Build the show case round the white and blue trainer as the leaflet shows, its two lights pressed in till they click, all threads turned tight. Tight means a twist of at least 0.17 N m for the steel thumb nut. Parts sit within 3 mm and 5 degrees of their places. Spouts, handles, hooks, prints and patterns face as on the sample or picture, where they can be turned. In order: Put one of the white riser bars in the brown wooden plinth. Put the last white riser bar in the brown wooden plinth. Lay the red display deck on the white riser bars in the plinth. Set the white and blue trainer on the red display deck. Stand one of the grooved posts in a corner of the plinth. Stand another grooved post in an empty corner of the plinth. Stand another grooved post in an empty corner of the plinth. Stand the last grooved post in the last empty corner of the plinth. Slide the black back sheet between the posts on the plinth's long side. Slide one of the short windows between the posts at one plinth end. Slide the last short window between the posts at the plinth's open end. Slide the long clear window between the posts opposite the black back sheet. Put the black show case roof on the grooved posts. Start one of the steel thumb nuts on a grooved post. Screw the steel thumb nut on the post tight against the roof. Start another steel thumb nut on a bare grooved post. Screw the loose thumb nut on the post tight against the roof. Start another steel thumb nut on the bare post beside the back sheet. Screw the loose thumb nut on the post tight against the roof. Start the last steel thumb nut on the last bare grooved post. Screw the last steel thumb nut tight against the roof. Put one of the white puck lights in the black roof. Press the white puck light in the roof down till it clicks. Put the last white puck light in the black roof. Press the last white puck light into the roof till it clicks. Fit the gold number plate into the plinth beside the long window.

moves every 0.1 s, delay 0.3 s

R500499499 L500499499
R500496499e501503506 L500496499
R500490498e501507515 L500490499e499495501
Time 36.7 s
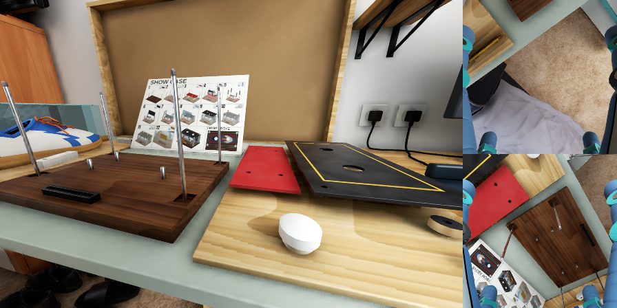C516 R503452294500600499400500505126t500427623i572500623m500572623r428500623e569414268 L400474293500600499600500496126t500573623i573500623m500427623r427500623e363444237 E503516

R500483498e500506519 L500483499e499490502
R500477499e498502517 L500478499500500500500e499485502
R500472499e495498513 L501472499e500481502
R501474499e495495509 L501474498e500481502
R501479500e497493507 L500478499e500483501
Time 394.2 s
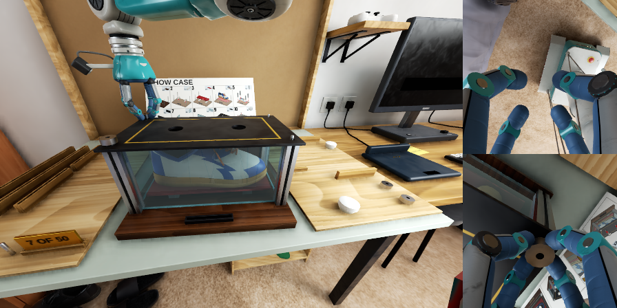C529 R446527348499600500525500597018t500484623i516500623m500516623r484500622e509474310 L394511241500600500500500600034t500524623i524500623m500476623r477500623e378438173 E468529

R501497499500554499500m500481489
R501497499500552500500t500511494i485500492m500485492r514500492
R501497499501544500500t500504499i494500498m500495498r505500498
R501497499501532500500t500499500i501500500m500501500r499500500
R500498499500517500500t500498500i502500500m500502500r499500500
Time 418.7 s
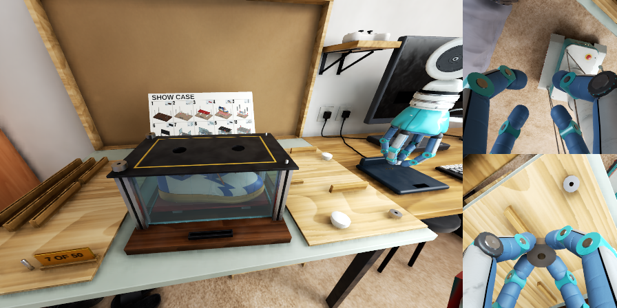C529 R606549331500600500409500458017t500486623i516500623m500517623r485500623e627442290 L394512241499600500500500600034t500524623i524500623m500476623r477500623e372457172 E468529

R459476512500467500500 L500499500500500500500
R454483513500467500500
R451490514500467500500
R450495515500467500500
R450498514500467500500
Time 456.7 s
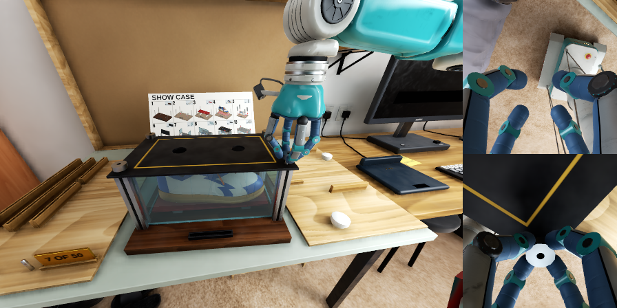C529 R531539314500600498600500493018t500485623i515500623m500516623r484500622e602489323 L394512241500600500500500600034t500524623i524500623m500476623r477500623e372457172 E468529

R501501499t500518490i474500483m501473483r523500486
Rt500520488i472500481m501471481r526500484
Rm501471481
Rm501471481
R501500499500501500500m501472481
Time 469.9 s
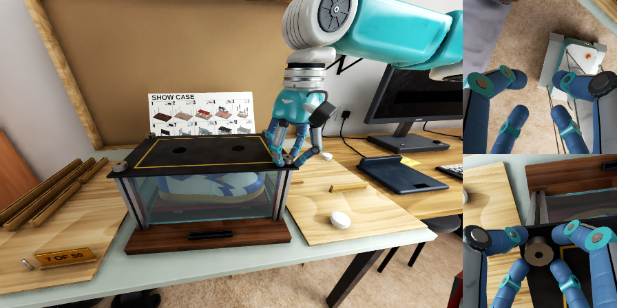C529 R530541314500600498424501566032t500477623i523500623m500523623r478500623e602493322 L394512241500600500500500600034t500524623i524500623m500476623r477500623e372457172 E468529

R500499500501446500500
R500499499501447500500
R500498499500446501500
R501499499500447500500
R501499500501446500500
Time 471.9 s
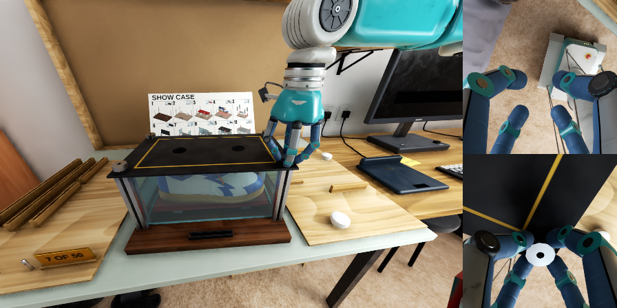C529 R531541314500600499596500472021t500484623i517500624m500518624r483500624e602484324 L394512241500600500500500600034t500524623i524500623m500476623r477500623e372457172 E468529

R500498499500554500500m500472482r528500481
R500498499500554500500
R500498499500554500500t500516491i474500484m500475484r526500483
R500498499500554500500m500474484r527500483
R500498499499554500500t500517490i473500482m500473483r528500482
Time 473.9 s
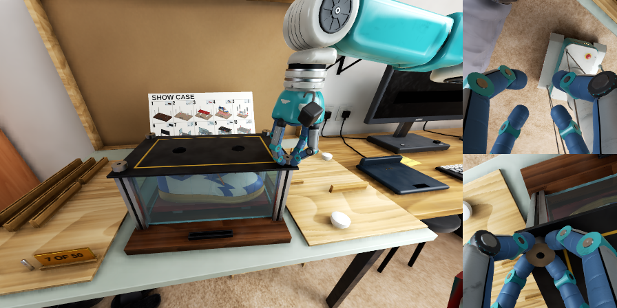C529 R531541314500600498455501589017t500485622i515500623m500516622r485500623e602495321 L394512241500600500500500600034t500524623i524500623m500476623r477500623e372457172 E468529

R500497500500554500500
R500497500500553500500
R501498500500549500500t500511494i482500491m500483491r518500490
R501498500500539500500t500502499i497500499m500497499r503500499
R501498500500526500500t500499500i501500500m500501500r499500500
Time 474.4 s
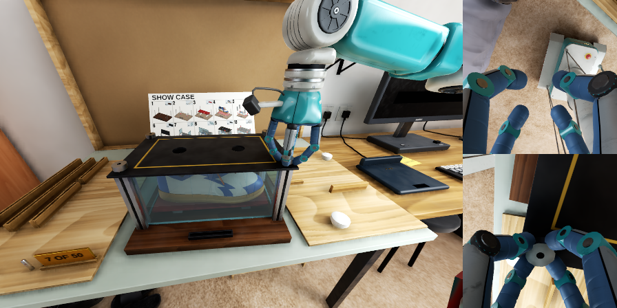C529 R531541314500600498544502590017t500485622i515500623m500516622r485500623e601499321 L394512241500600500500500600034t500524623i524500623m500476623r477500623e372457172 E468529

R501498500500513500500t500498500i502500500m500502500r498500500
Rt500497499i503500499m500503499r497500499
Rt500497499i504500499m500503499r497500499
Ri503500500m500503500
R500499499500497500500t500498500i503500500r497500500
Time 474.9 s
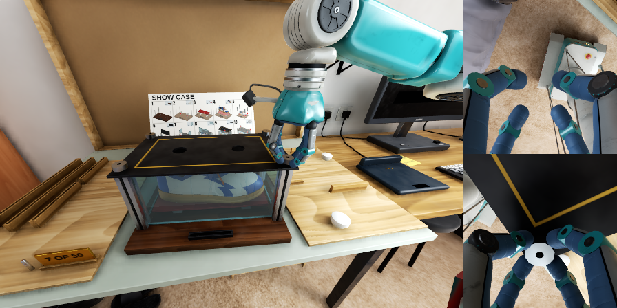C529 R531541314500600498592501539022t500483623i517500623m500518623r482500624e601501320 L394512241500600500500500600034t500524623i524500623m500476623r477500623e372457172 E468529

R500500499500490500500t500498501m500502500r497500500
R500501499500483500500m500502500
R501500499500477500500
R501499499500470500500t500499501i501500501m500501501
R500499499500458500500
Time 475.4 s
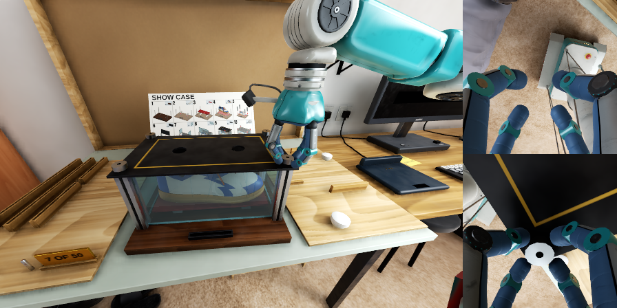C529 R531541314500600498589501545029t500479622i521500622m500521623r478500623e601501320 L394512241500600500500500600034t500524623i524500623m500476623r477500623e372457172 E468529

R499498500500449501500
R500498500500446501500
R501499499501446500500
R500499499501446500500
R500499500500446500500
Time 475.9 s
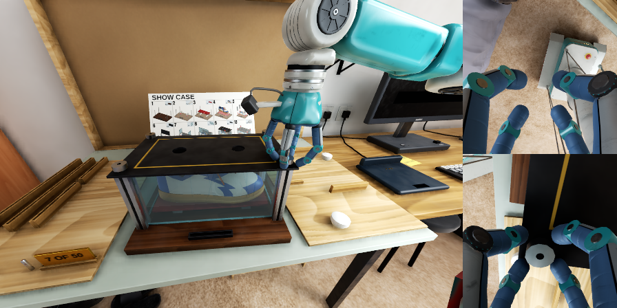C529 R530541314500600498541502591032t500477623i523500623m500523623r477500623e602498321 L394512241500600500500500600034t500524623i524500623m500476623r477500623e372457172 E468529

R500499500500445501500
R500498500500445501500
R501498499500446500500
R500499499500446500500
R500499500500445500500
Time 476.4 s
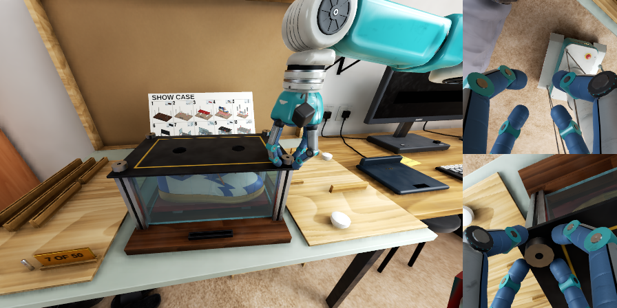C529 R531541314500600498452502588032t500477623i523500623m500523623r477500623e602494322 L394512241500600500500500600034t500524623i524500623m500476623r477500623e372457172 E468529

R501499500501446500500
R501499499500446501500
R500498499500446501500
R500498500501445500500
R500499500501445500500
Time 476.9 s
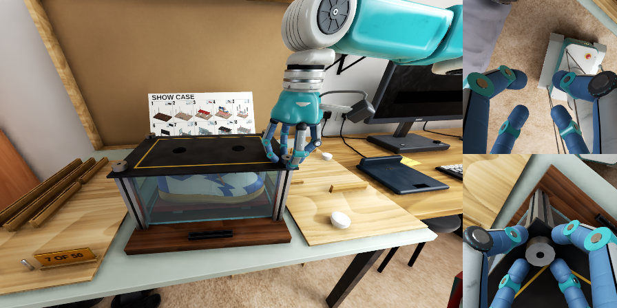C529 R531541314500600498400500493032t500477623i523500623m500523623r477500623e602491323 L394512241500600500500500600034t500524623i524500623m500476623r477500623e372457172 E468529

R500499499500446500500
R500499499500445500500
R500499500500445501500
R501499500500445501500t500506500i494500500m500494500r504500500
R501498499500446500500
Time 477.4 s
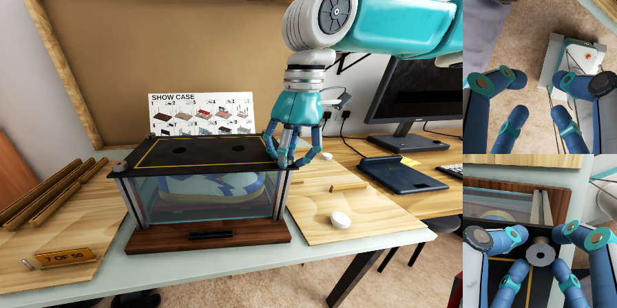C529 R531541314500600498454499411032t500477623i523500623m500523623r477500623e602488323 L394512241500600500500500600034t500524623i524500623m500476623r477500623e372457172 E468529

R500498499501450500500t500506500i494500500m500494500r504500501
R500499499501460500500t500506500i494500500m500494500r505500501
R500499500500477500500t500504500i499500500m500499500r505500500
R500499500500501500500t500500499i499500499m500499499r506500499
R500499499500523500500t500502499i496500499m500496499r503500499
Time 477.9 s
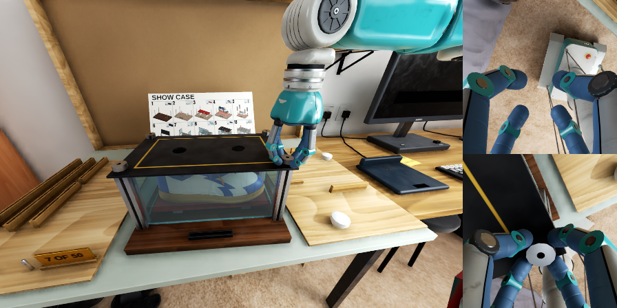C529 R531541314500600498551498414022t500483623i518500624m500518624r480500623e602485324 L394512241500600500500500600034t500524623i524500623m500476623r477500623e372457172 E468529

R501499499500539500500t500510496i486500494m500486494r511500495
R501499500500548500500t500517491i476500487m500476487r520500488
R500499499500552500500t500523486i469500479m500469479r529500480
R500499499500551500500r528500481
R500499499500551500500t500521487i470500480m500470480r527500482
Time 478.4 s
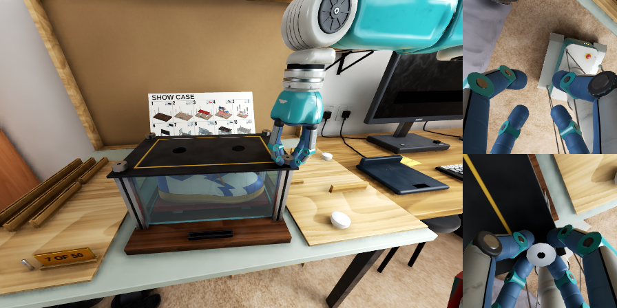C529 R531541314500600498539499408019t500484624i517500624m500517624r484500624e602486323 L394512241500600500500500600034t500524623i524500623m500476623r477500623e372457172 E468529

R500498499500552500500
R500498499499552500500
R500498499499552500500
R500498499500552500500
R500498499500552500500
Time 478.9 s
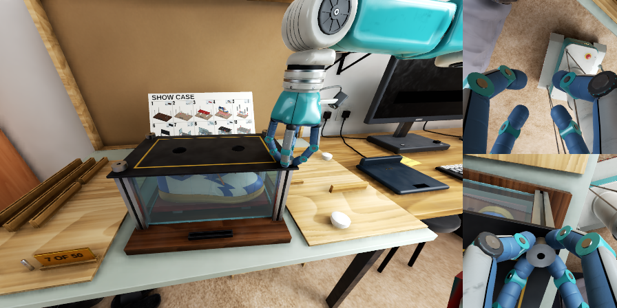C529 R531541314500600499446499416017t500486623i516500623m500516623r485500623e602488323 L394512241500600500500500600034t500524623i524500623m500476623r477500623e372457172 E468529

R499498499500552500500
R499498499500551500500
R499498499500551500500
R499498499500552500500
R499498500500551500500
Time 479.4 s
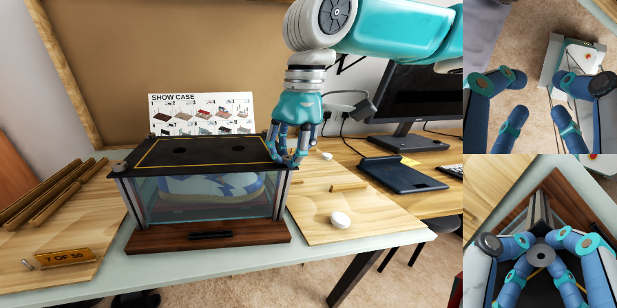C529 R531541314500600498400500498017t500486623i516500623m500516623r485500623e602491322 L394512241500600500500500600034t500524623i524500623m500476623r477500623e372457172 E468529

R499498500500552500500
R499498500500552500500
R500498500500551500500
R500498500500552500500
R500498500500548500500
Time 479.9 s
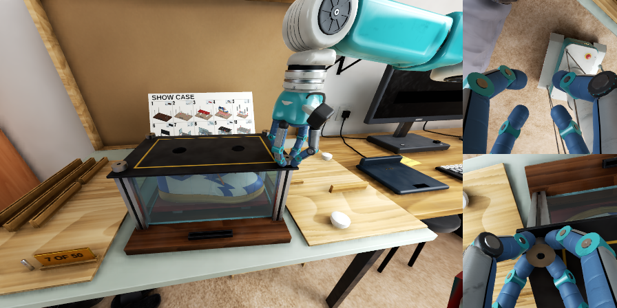C529 R531541314500600498442501582017t500486623i516500623m500516623r485500623e602494322 L394512241500600500500500600034t500524623i524500623m500476623r477500623e372457172 E468529

R500498500500537500500
R500498500500525500500
R500498500500513500500
hold
hold
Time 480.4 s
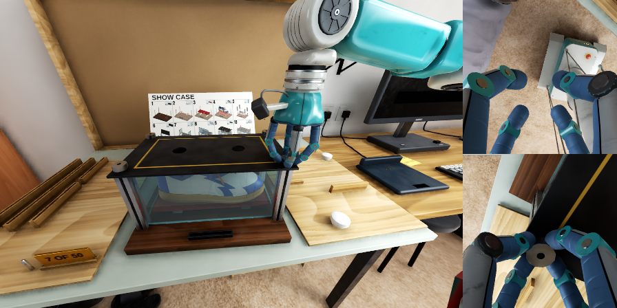C529 R531541314500600498526502597017t500486623i516500623m500516623r485500623e602497321 L394512241500600500500500600034t500524623i524500623m500476623r477500623e372457172 E468529

R500498500500509500500
R500498500500517500500
R500498500500520500500
R500498500500519499500
R500498500500512499500
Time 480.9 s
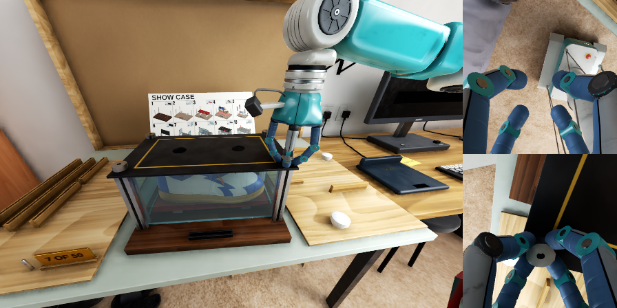C529 R531541314500600498541502591017t500486623i516500623m500516623r485500623e602498321 L394512241500600500500500600034t500524623i524500623m500476623r477500623e372457172 E468529

R500498500500505500500
hold
hold
Rt500511495i484500492m500484492r515500493
Rt500501500i499500500m500499500r501500500
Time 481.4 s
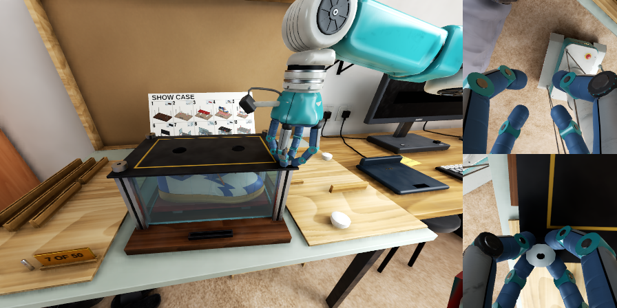C529 R531541314500600498562501578017t500486623i515500623m500516623r485500623e601499321 L394512241500600500500500600034t500524623i524500623m500476623r477500623e372457172 E468529

Rt500499500i501500500m500501500r499500500
Rt500498499i502500499m500502499r498500499
R501499500t500497499i503500499m500503499r497500499
Rt500497499i503500499
Ri503500500
hold
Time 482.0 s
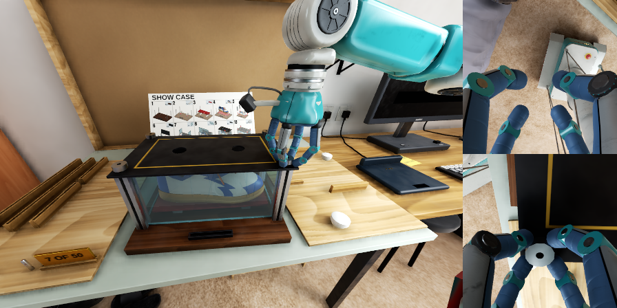C529 R530541314500600498562501578023t500482624i518500623m500518624r482500623e601499321 L394512241500600500500500600034t500524623i524500623m500476623r477500623e372457172 E468529

Ri501500500
hold
Ri499500500
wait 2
R500492499t500496500i504500500m500503500r496500500
R500486499i504500500
R500484500e500489504
R500486499e500484505
R500491499e500490503
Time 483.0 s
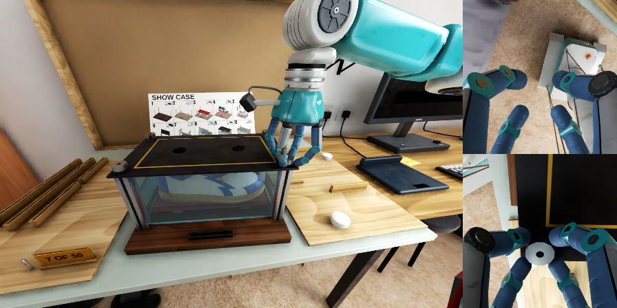C529 R531540314500600498563502578029t500479623i521500623m500521623r479500623e601498321 L394512241500600500500500600034t500524623i524500623m500476623r477500623e372457172 E468529

hold
hold
hold
hold
R501498500e500501501 Le500503500
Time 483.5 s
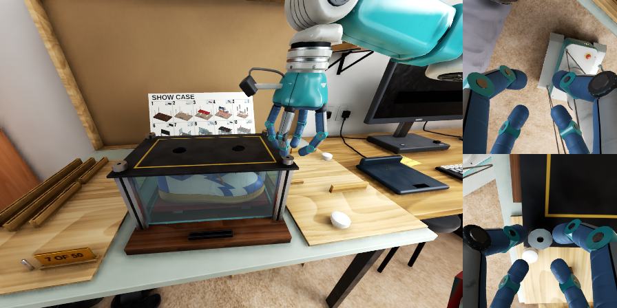C529 R531535314500600498563501578034t500476623i524500623m500523623r476500623e601493322 L394512241500600500500500600034t500524623i524500623m500476623r477500623e372457172 E468529

Re500503502 L501498499e500505500
R500498499e499505502 Le501507500
Re498506503 L500497500e501508500
R500498499e498508503 Le501510500
Re498509503 Le501512500
Re498508504 Le501513500
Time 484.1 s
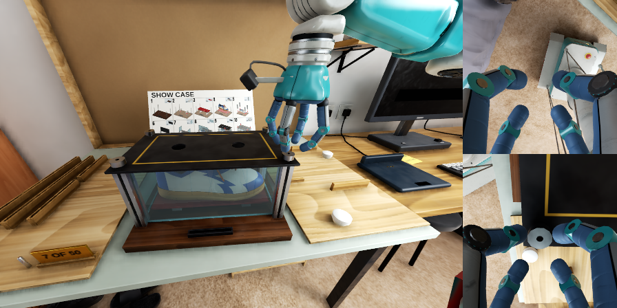C529 R531532314500600498563501578034t500476623i524500623m500523623r476500623e601492323 L394509241500600500500500600034t500524623i524500623m500476623r477500623e372456172 E468529

Re498509504 Le501514501
Re497510504 L501498499e501514501
Re497510504 Le501514501
R501498499e497510504 Le501515502
Re497510503 Le500514502
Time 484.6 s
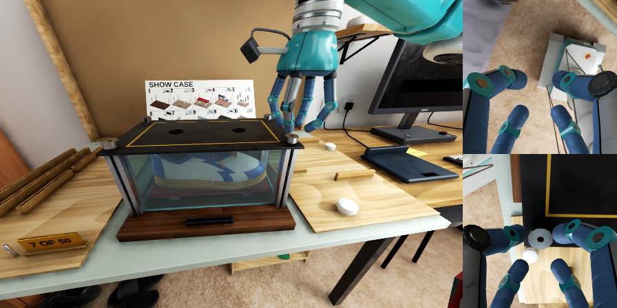C529 R531522314500600498563501578034t500476623i524500623m500523623r476500623e600486325 L394499241500600500500500600034t500524623i524500623m500476623r477500623e372453172 E468529

Re497508503 L500499499e500512502
R500499499e498506502 Le500510502
Re498506502 Le500509502
L501500500
Re500503500 Le500503500
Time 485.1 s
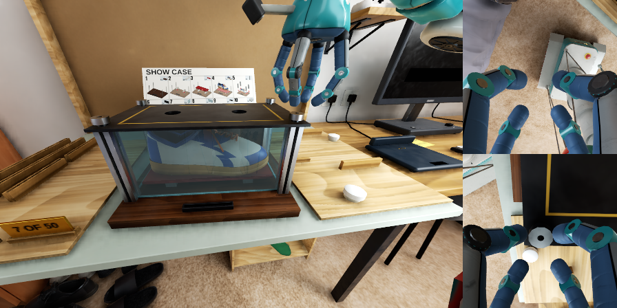C529 R531512314500600498563501578034t500476623i524500623m500523623r476500623e598481327 L394488241500600500500500600034t500524623i524500623m500476623r477500623e373450173 E468529

hold
R500500499500499500500
hold
hold
hold
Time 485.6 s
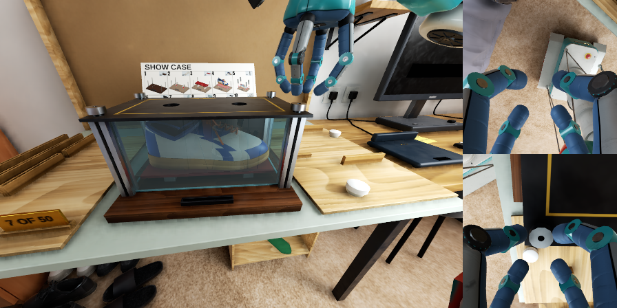C529 R531508314500600498563501578034t500476623i524500623m500523623r476500623e597480327 L394485241500600500500500600034t500524623i524500623m500476623r477500623e373449174 E468529

Re504493499
Re507484498
Re507484498
hold
hold
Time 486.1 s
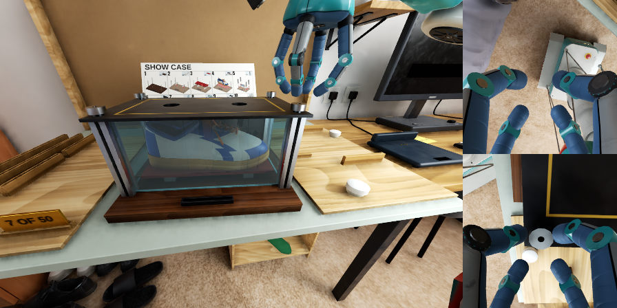C529 R531509314500600498562501578034t500476623i524500623m500523623r476500623e597479327 L394486241500600500500500600034t500524623i524500623m500476623r477500623e373449174 E468529

hold
hold
R508499508500496500500t500492500i508500500m500509500r492500500e515489493
R518499518500492500500t500491500i509500500r491500500e525481485
R528498527501488500500m500508500e532482479
R534499534501484500500e534484475
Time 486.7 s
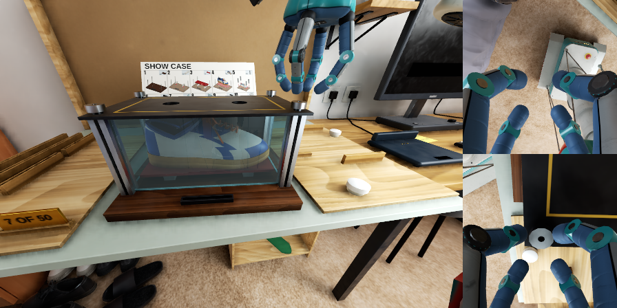C529 R531508314500600498562501578034t500476623i524500623m500523623r476500623e599474327 L394485241500600500500500600034t500524623i524500623m500476623r477500623e373449174 E468529

R538499539500482500500
R539498540500481500500
R538498538501481500500
R538499538501481499500
R538499538501481499500
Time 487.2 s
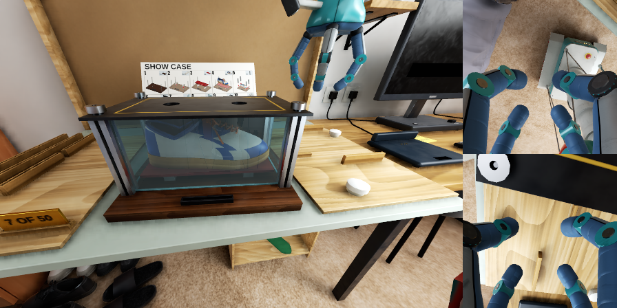C529 R546508330500600498542502591052t500467623i533500623m500533623r468500623e616464315 L394485241500600500500500600034t500524623i524500623m500476623r477500623e373449174 E468529

R537499539500481500500
R537499538500481500500
R537499537501481499500
R538499538501481499500
R537500538500480500500
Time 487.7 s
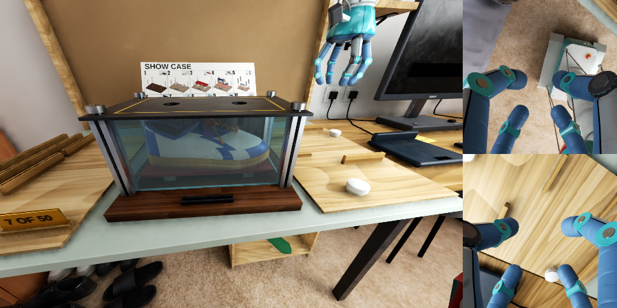C529 R566508352500600499508501600052t500467623i533500623m500533623r467500623e622458307 L394485241500600500500500600034t500524623i524500623m500476623r477500623e373449174 E468529

R537501539500481500500
R537505538501482500500
R534514535501483500500
R531523532500484500500
R524531525500487499500
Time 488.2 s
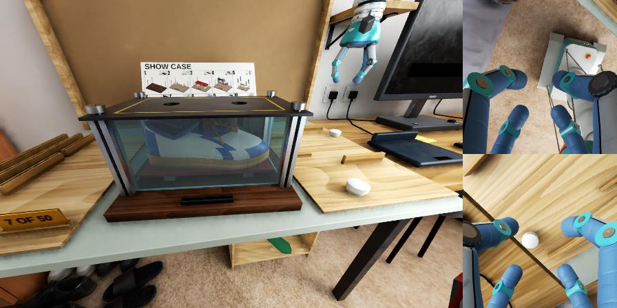C529 R587508374500600499472501596053t500467623i533500623m500533623r467500623e620464311 L394485241500600500500500600034t500524623i524500623m500476623r477500623e373449174 E468529

R518537518501491499500
R512540512501494500500
R508543507501497500500
R504544504501498500500
R502542501
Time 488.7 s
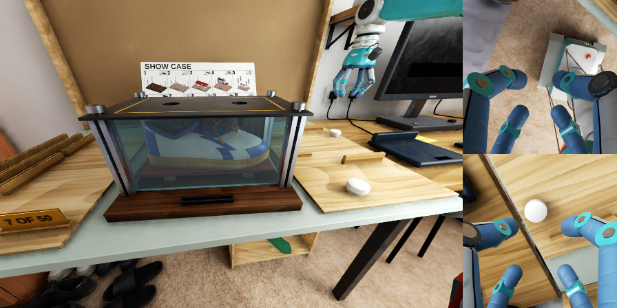C529 R602522390500600500448500585053t500467623i533500623m500533623r467500623e612474319 L394485241500600500500500600034t500524623i524500623m500476623r477500623e373449174 E468529

R501533500
R500523500
R500512499
hold
hold
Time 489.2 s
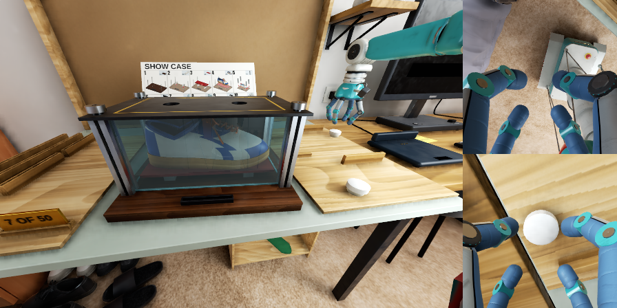C529 R604545393499600501445499583053t500467623i533500623m500533623r467500623e609485320 L394485241500600500500500600034t500524623i524500623m500476623r477500623e373449174 E468529

hold
R499505500500500499500
R499512501
R499514501
R499511500
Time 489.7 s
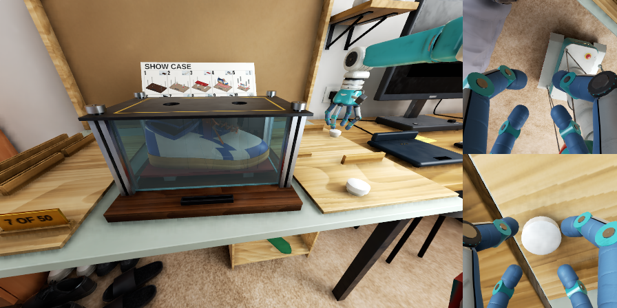C529 R604548393500600501445499583053t500467623i533500623m500533623r467500623e608487320 L394485241500600500500500600034t500524623i524500623m500476623r477500623e373449174 E468529

R500506499
hold
hold
Rt500504500i496500500m500495500r504500500
Rt500505500i495500500m500494500r505500500
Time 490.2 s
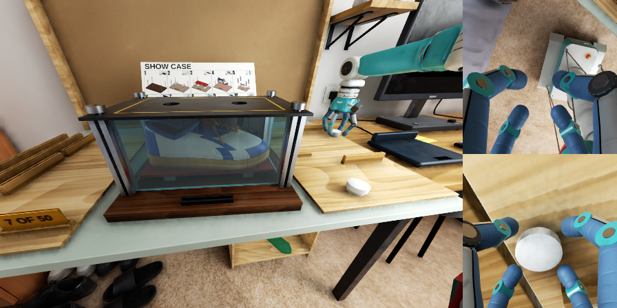C529 R604554393501600501445500583053t500467623i533500623m500533623r467500623e606490321 L394485241500600500500500600034t500524623i524500623m500476623r477500623e373449174 E468529

Rt500505500i495500500m500494500r505500500
Rt500505500i495500500m500494500r505500500
Rt500505500i495500500m500494500r505500500
Rt500505500i495500500m500494500r505500500
Rt500499500i495500500m500499500r505500500
Rt500504498i495500498m500493497r505500498
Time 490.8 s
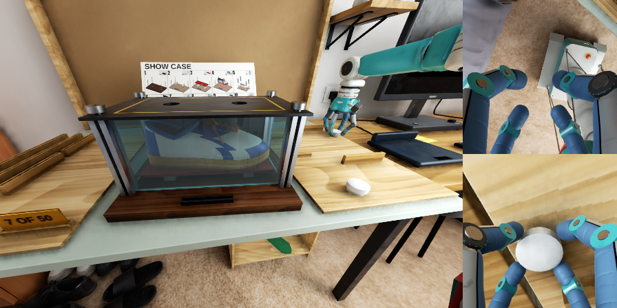C529 R604554393501600501445500583042t500472623i528500623m500527623r472500623e606490321 L394485241500600500500500600034t500524623i524500623m500476623r477500623e373449174 E468529

Rt500512495i484500493m500482492r516500493
Rt500519491i475500486m500473485r525500486
Rt500521490i472500484m500470483r528500484
hold
Ri473500485m500471484r527500485
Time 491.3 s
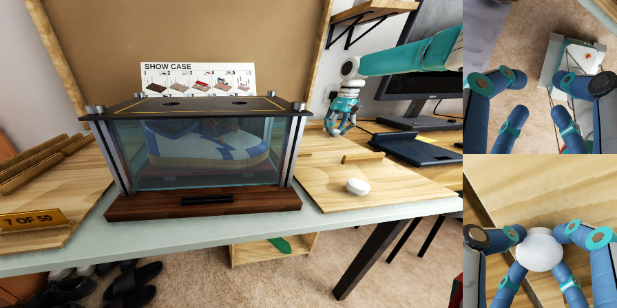C529 R604554393501600501445500583034t500476623i523500623m500523623r476500623e606490321 L394485241500600500500500600034t500524623i524500623m500476623r477500623e373449174 E468529

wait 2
R500490500
R500479500
R500468500
R500462500
R501459499
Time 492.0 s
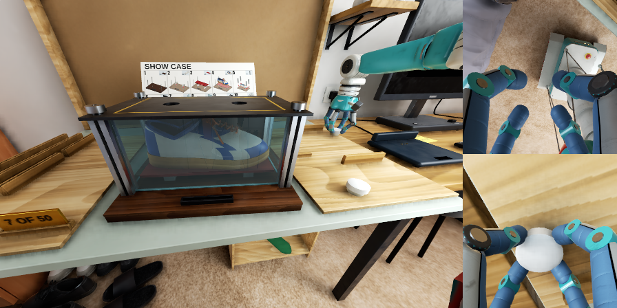C529 R604552393501600501445500583033t500477623i523500622m500523623r477500622e606489321 L394485241500600500500500600034t500524623i524500623m500476623r477500623e373449174 E468529

R501459499
R500459500
R500460500
R501460500
R501463499
